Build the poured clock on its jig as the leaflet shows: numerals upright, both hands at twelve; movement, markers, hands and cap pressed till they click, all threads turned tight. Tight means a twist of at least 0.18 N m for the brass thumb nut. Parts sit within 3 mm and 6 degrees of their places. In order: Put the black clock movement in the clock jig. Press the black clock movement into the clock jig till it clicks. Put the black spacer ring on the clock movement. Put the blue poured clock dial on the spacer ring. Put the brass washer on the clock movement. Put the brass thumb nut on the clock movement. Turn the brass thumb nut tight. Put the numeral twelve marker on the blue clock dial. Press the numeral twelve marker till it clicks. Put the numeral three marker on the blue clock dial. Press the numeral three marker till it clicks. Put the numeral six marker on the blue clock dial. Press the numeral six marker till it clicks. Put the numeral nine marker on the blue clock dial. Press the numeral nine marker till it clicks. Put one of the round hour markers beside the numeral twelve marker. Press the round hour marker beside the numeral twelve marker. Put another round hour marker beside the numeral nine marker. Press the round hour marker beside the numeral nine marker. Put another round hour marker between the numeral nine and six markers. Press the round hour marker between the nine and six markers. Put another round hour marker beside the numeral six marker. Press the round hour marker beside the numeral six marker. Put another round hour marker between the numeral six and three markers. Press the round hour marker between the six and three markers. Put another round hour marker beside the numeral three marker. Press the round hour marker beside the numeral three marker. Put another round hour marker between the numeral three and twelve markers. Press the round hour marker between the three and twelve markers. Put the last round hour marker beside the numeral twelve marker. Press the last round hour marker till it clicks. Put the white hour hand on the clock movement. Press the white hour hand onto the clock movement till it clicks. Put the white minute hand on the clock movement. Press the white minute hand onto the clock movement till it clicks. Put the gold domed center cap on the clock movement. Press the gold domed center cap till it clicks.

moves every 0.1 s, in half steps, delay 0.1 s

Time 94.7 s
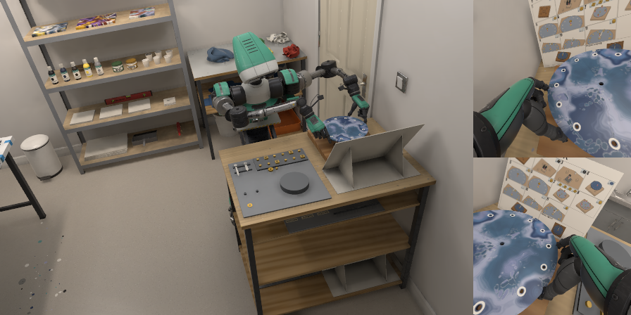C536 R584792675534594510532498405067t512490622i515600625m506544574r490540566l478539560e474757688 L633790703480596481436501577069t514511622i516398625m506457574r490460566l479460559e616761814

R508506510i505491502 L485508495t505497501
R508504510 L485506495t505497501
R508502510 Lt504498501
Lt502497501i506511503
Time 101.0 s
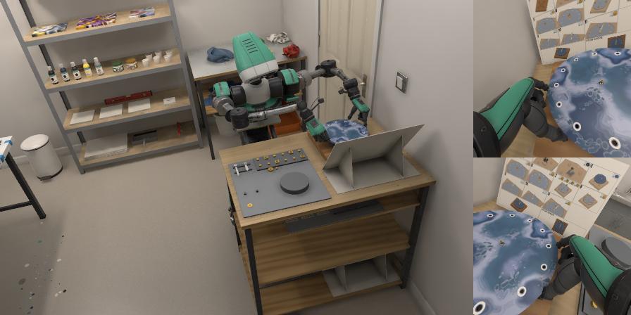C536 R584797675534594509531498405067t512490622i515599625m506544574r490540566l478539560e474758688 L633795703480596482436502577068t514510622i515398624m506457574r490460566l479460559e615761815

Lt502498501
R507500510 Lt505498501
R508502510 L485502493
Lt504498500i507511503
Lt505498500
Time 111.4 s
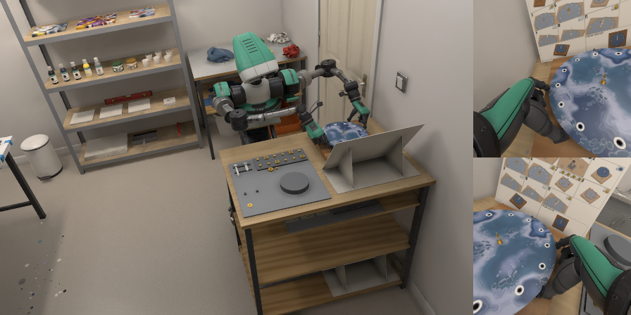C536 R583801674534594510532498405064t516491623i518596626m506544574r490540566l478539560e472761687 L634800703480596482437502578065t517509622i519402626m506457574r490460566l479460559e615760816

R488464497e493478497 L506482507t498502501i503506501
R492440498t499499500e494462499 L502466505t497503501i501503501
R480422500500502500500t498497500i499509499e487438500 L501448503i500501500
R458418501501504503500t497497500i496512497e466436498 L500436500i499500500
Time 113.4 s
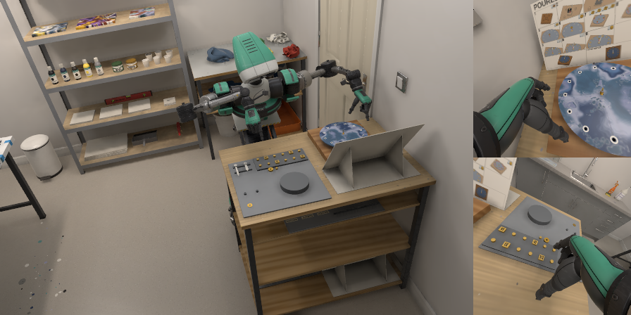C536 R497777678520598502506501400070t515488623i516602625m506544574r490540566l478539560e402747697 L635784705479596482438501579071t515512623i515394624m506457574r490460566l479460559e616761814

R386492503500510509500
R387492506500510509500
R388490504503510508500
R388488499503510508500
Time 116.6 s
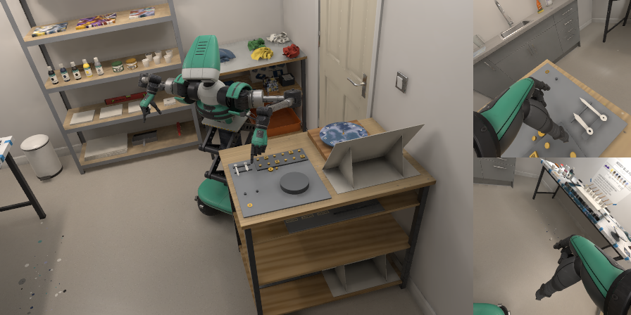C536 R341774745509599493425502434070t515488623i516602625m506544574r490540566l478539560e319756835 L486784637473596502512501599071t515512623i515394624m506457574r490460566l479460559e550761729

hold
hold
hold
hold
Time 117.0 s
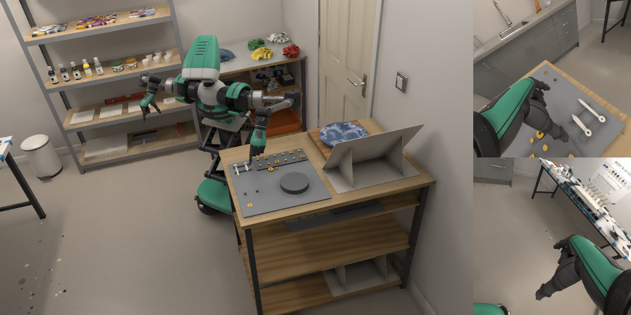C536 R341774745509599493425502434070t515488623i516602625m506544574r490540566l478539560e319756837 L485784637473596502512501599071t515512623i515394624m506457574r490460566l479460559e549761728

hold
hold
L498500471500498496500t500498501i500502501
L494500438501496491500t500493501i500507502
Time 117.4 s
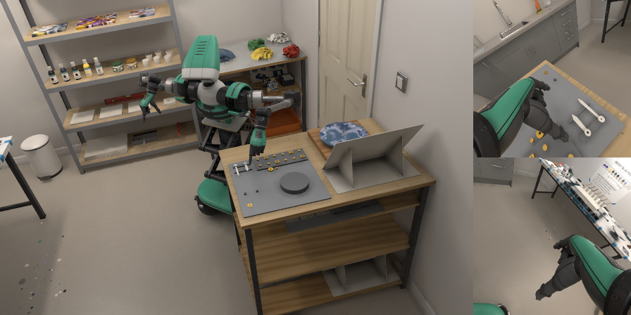C536 R341774745509599493425502434070t515488623i516602625m506544574r490540566l478539560e319756836 L485784637473596502512501599071t515512623i515394624m506457574r490460566l479460559e549761728

L489500412500494489500t500489501i500511501
L488500400500492487500t500487501i500512501
L487500396499492485500i500511494
L487500396499492485500i500512487
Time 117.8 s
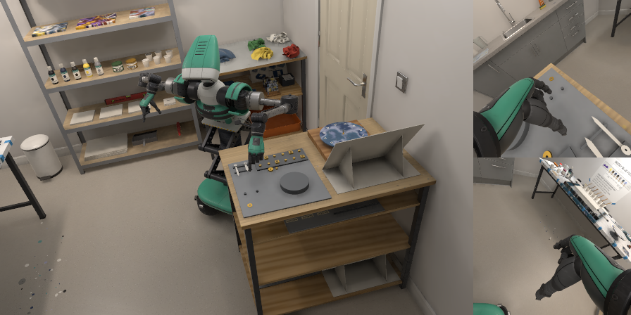C536 R341774745509599493425502434070t515488623i516602625m506544574r490540566l478539560e319756836 L483784618481598502508500600051t516498627i515408625m506457574r490460566l479460559e543760712

L489498395499492485500t500499497i501512483
L489500395499492485500t500495492i501510488
L487504396498492484500t500490485i501509495
L488512398498492484500t500490484i500503499e412496428
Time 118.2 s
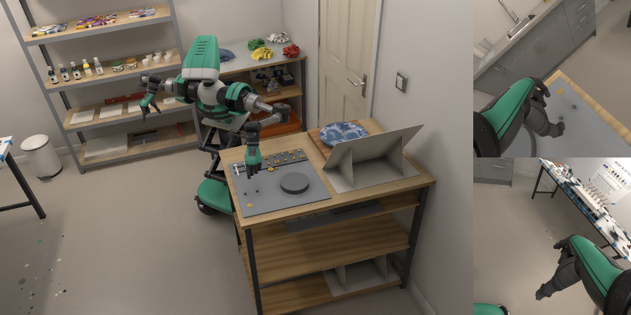C536 R341774745509599493425502434070t515488623i516602625m506544574r490540566l478539560e319756836 L481784596490600502502499600036t516492620i516424608m506457574r490460566l479460559e529761693

L489532406497494486500t500490489i500503500
L492554420496494489500t499500501
L496578448497496493500t500499501i501505499m500500499r500500499l500500499
L498584471t501498498i500501500m500500501r500500501l500501500
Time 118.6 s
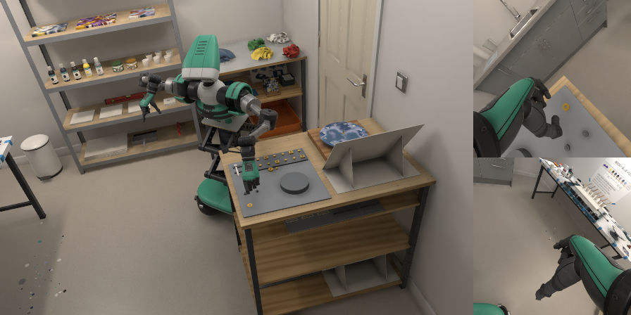C536 R341774745509599493425502434070t515488623i516602625m506544574r490540566l478539560e319756837 L479792578499600501498499600026t516484610i517429608m506457574r490460566l479460559e511761681

L502570489t501498496i500499500r500500501
L501548497t500499498
L500526500i500499500
L500512500t500497499i500503499m500500499r500500499l500499499
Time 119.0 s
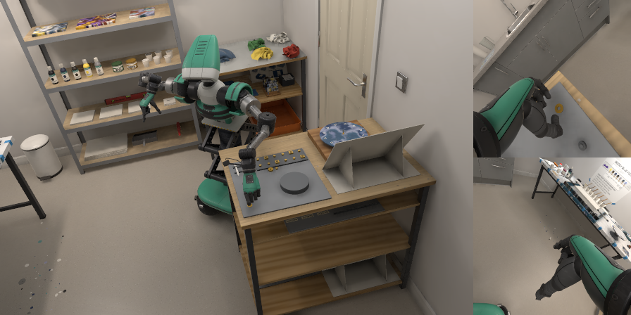C536 R341774745509599493425502434070t515488623i516602625m506544574r490540566l478539560e319756837 L479806576500600501498499600023t516481606i517429607m506457575r490460566l479461560e508766680

Lt500498500i500500501m500499500r499500500l500499500
Lt500499500i500501500
Lt501498500i500498500
Li500499500
Lt500499500
Lr501500500
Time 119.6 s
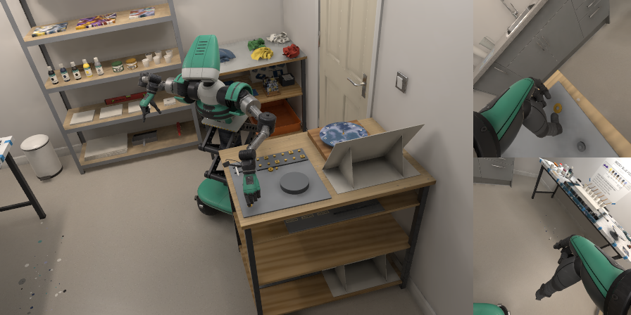C536 R341774745509599493425502434070t515488623i516602625m506544574r490540566l478539560e319756837 L479807576500600500498500600020t517478606i517428608m506456575r490460566l478460559e509766680

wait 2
L500502500
L500506500
L500510500
L500510500
L502510499
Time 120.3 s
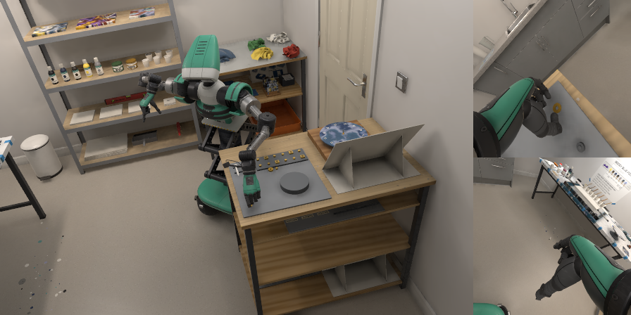C536 R341774745509599493425502434070t515488623i516602625m506544574r490540566l478539560e319756837 L479808576500600500498500600020t517478606i517428608m506456575r490460566l478460559e509767680

L502510499
L500510500
L500510500
L500510500
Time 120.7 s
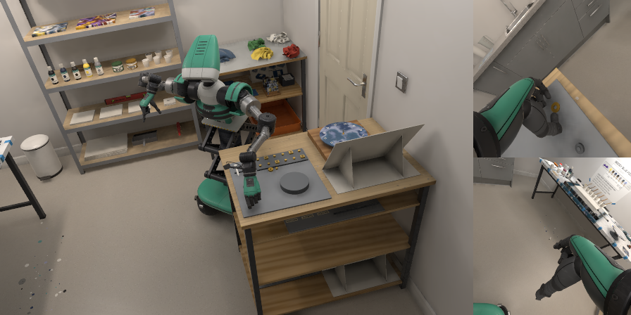C536 R341774745509599493425502434070t515488623i516602625m506544574r490540566l478539560e319756837 L479810576499600500498500600020t517478606i517428608m506456575r490460566l478460559e509767680

L500510500
L500508500
L500508500
L500506500
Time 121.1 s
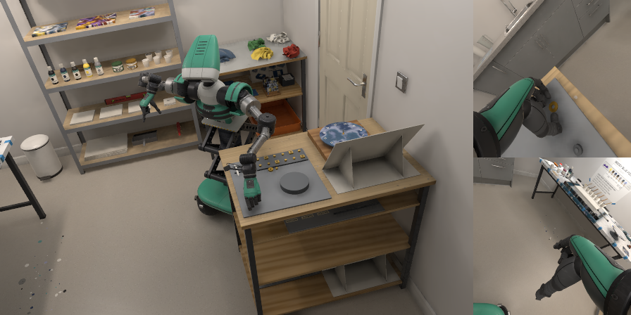C536 R341774745509599493425502434070t515488623i516602625m506544574r490540566l478539560e319756837 L479812576500600500498500600020t517478606i517428608m506456575r490460566l478460559e508768680

L500506500
L500506500
L500498500
hold
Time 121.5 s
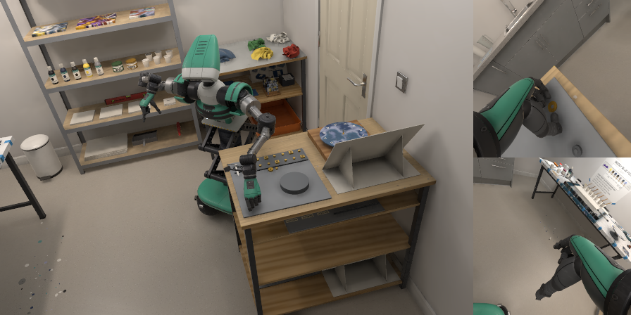C536 R341774745509599493425502434070t515488623i516602625m506544574r490540566l478539560e319756837 L479813576499600500498500600020t517478606i517429607m506456575r490460566l478460559e508768680

hold
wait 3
L498500501t500498500i500503500
Lt501495500i501505500
hold
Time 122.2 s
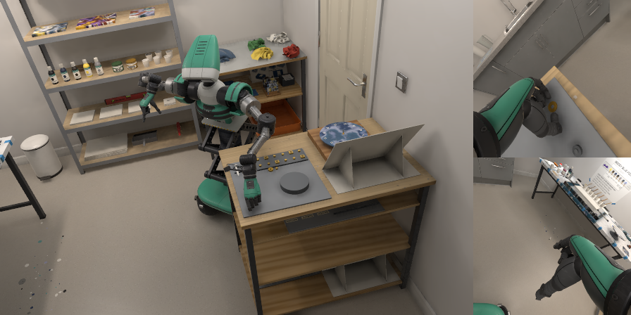C536 R341774745509599493425502434070t515488623i516602625m506544574r490540566l478539560e319756837 L479813576499600500498500600020t517477606i517429608m506456575r490460566l478460559e508768680

Li500505500
Lt500498500i500505500
Li500505500
Lt500498500i501505500
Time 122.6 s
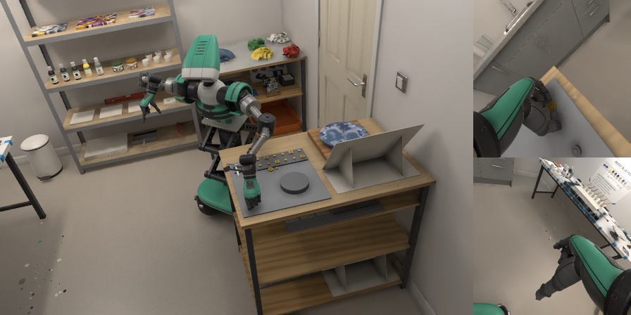C536 R341774745509599493425502434070t515488623i516602625m506544574r490540566l478539560e319756837 L478813576500600500498500600011t517472606i518436608m506456575r490460566l478460559e508768680

Lt500497500i500505500
Lt500499500i500501500
Lt500498499i500502498m500500499r500500499
Lt500496498i501505497m500500497r500500497l500500497
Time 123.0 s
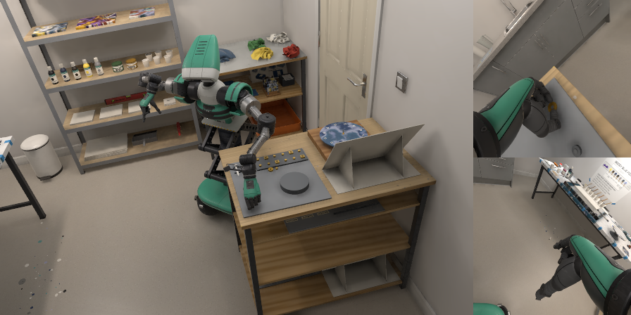C536 R341774745509599493425502434070t515488623i516602625m506544574r490540566l478539560e319756837 L478813576499600500498500600009t517471607i518438608m506456574r490460566l478460559e508768680

Ll501500497
Lm500500497r500500497
Lm500500497r500500497l501499498
Lm500500497l500500498
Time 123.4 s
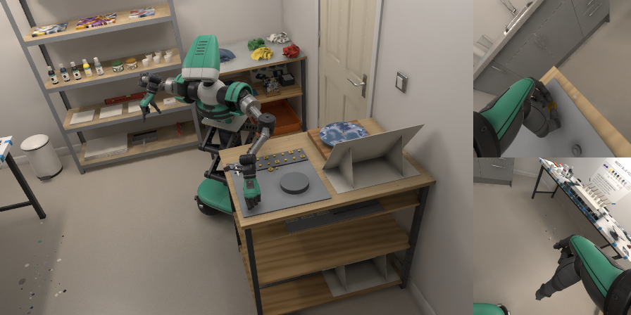C536 R341774745509599493425502434070t515488623i516602625m506544574r490540566l478539560e319756837 L478813576500600500498500600008t517470607i518438608m506456570r491460562l479460556e508768680

Lm500500497r499500497l500500498
Lm500500497l500500498
Lm500500497r500499497l500499498
hold
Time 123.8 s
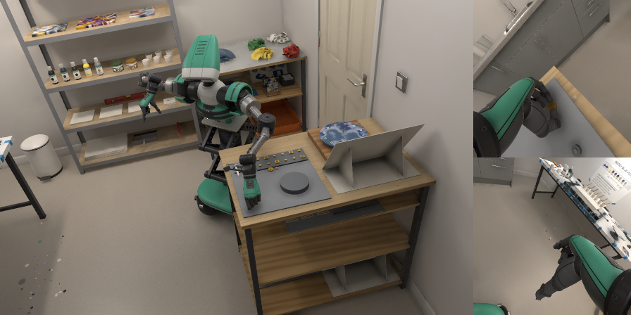C536 R341774745509599493425502434070t515488623i516602625m506544574r490540566l478539560e319756837 L478813576500600500498500600008t517470607i518438608m506456567r490460559l479460554e508768680

L500502500m500500497r500499498l500499498
hold
hold
L500496500m500499499r500499499
L500486500
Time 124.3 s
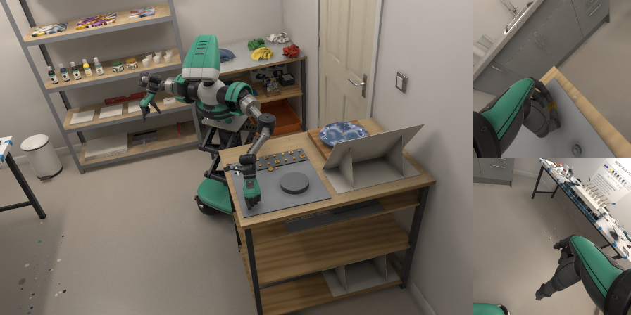C536 R341774745509599493425502434070t515488623i516602625m506544574r490540566l478539560e319756837 L478813576500600500498500600008t517470607i518438608m506456563r490459557l478459552e508768680

L500472500
L500458500r499499499
L500438500
L499418503
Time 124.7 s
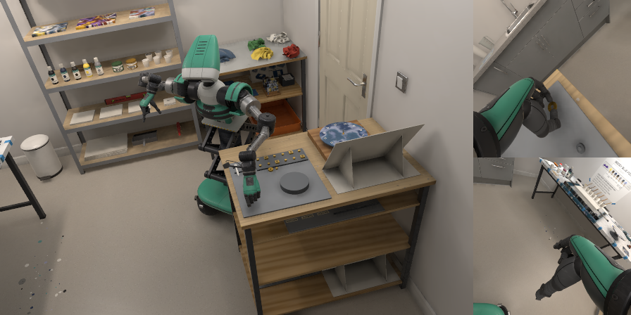C536 R341774745509599493425502434070t515488623i516602625m506544574r490540566l478539560e319756837 L479807576500600500498500600009t517470607i518438608m506455563r490458556l478459551e508767680

L494406513
L489406528500502500500
L484426544500512500500
L479454557502526499500
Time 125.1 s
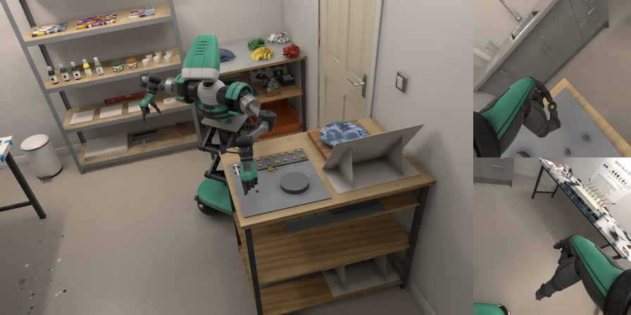C536 R341774745509599493425502434070t515488623i516602625m506544574r490540566l478539560e319756837 L477788579499600500499500600009t517470607i518438608m506455563r490458556l478459551e508762680

L473476570502534499500
L466488581500538500500
L465496590500538500500
L463500595503538501500
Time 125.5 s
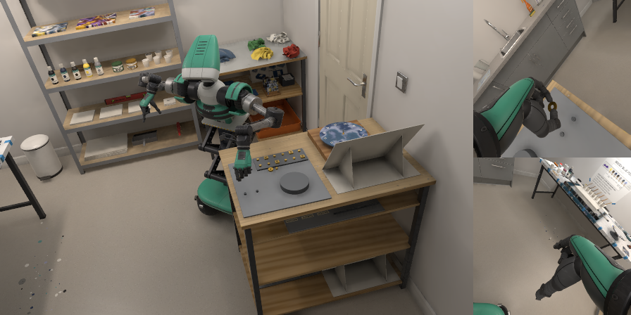C536 R341774745509599493425502434070t515488623i516602625m506544574r490540566l478539560e319756837 L471783595500600499523501597009t517470607i518438608m506455563r490458556l478459551e519762685

L461502596503538501500
L461500596503538501500
L463500595503538501500
L463502595503538501500
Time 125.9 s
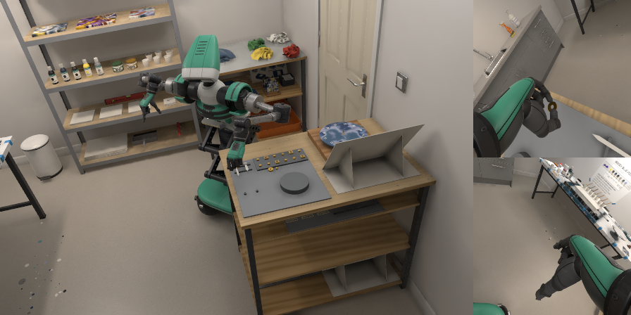C536 R341774745509599493425502434070t515488623i516602625m506544574r490540566l478539560e319756837 L464783614501600499548501588009t517470607i518438608m506455563r490458556l478459551e529761694

L462500593503538501500
L463500590503538501500
L467502578503532501500
L474502563503524501500
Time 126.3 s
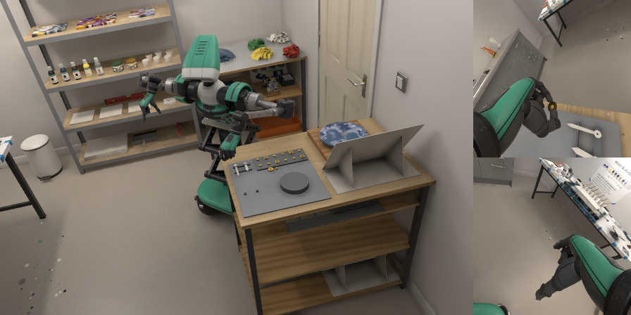C536 R341774745509599493425502434070t515488623i516602625m506544574r490540566l478539560e319756837 L456783635500600499571501571009t517470607i518438608m506455563r490458556l478459551e537759702

L485502535503514501500
L494500513
hold
hold
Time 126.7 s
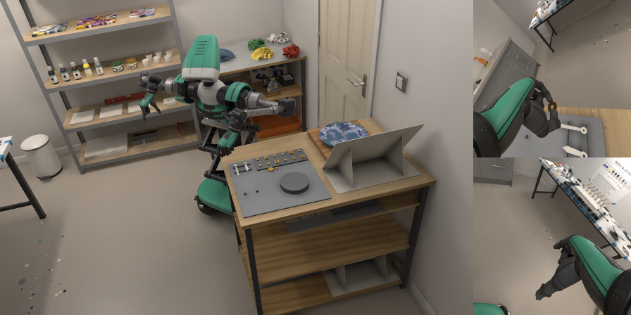C536 R341774745509599493425502434070t515488623i516602625m506544574r490540566l478539560e319756837 L454783640500600500575500566009t517470607i518438608m506455563r490458556l478459551e537759704

hold
B500503506
B500508516
B499513528
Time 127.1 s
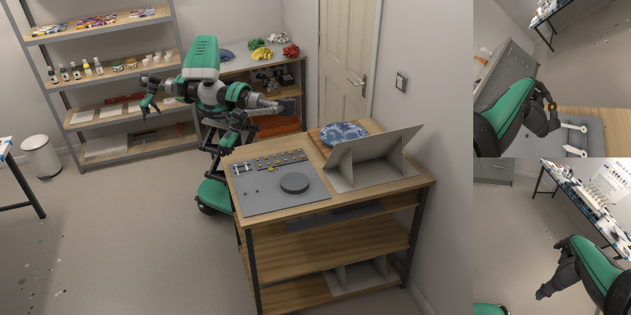C536 R342774743509599493426502433070t515488623i516602625m506544574r490540566l478539560e319756833 L457783640500600500574500568009t517470607i518438608m506455563r490458556l478459551e540759705

B499518538
B499523549
B498528558
B497531566
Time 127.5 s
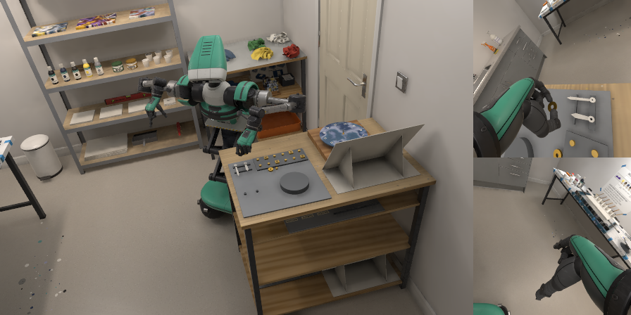C536 R358774725510599494436502423070t515488623i516602625m506544574r490540566l478539560e323756812 L487783638500600500564500577009t517470607i518438608m506455563r490458556l478459551e559759714

L504500501 B497534573
B497536578
B497538580
B497539581
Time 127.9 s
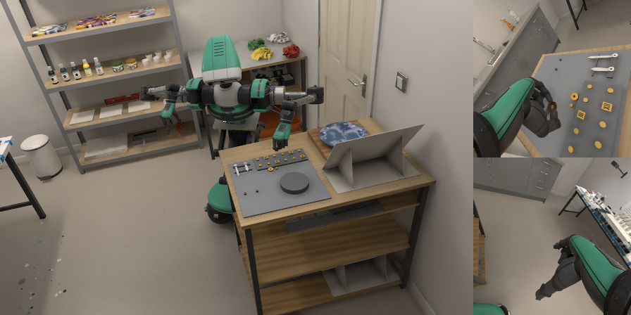C536 R385774704511599497452502412070t515488623i516602625m506544574r490540566l478539560e331756787 L527783644500600500548500588009t517470607i518438608m506455563r490458556l478459551e580759729

B497539581
B497537579
B497535575
B497532568
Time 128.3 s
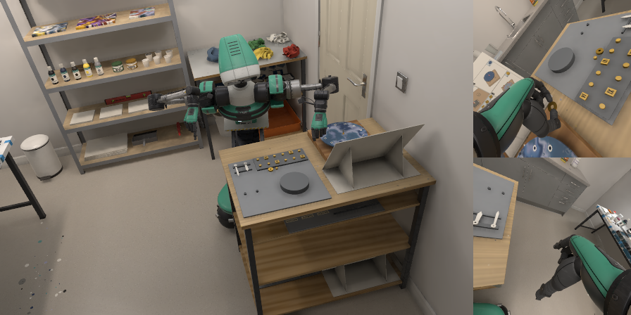C536 R421774686511599499473502404070t515488623i516602625m506544574r490540566l478539560e350756754 L574783660500600500526500596009t517470607i518438608m506455563r490458556l478459551e606759756

B498528560
B498524552
B499520542
B500515531
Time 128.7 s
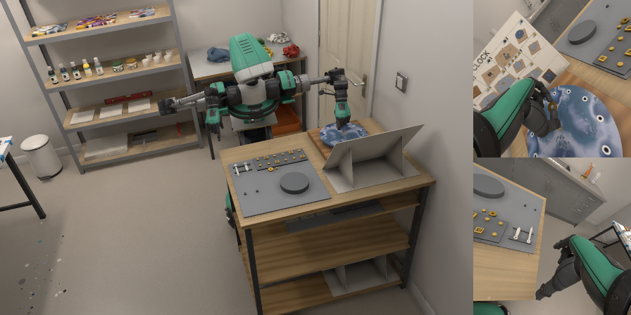C536 R452774679511599501491502400070t515488623i516602625m506544574r490540566l478539560e372756729 L606783681500600500508500600009t517470607i518438608m506455563r490458556l478459551e622759785

B500509519
hold
hold
hold
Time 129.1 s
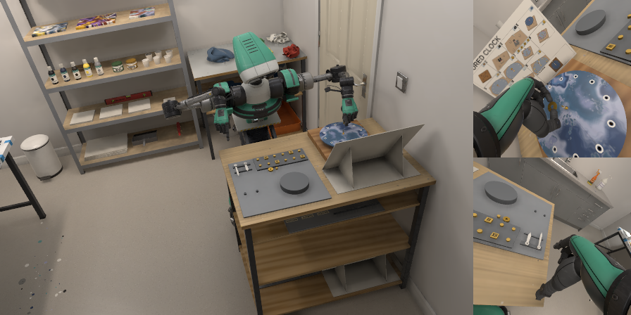C536 R457774678511599501495502400070t515488623i516602625m506544574r490540566l478539560e377756726 L612783685500600500505500600009t517470607i518438608m506455563r490458556l478459551e625759789

hold
hold
hold
hold
